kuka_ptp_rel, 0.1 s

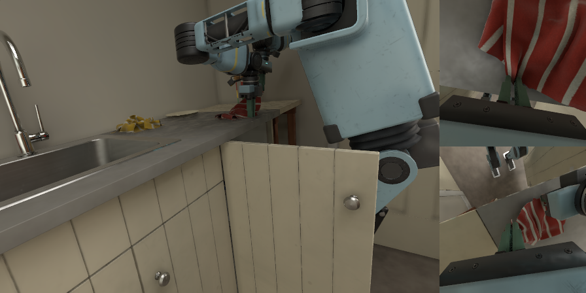R joints 116 54 -95 133 96 -78 -94, 353 -173 1019, 1 18 -98, 14 97 18, 2. L joints 105 7 -100 110 79 -82 101, 349 -37 924, 7 0 -100, -5 -100 0, 9. Torso joints 467. Base. Camera -70 836 1064, 54 -80 -26, -84 -53 -12

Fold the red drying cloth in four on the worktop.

R: GRIP(1.4)
L: PTP_REL {A1 -0.02, A2 -0.10, A3 0.13, A4 -0.17, A5 0.15, A6 0.00, A7 -0.08}
L: GRIP(6.7)
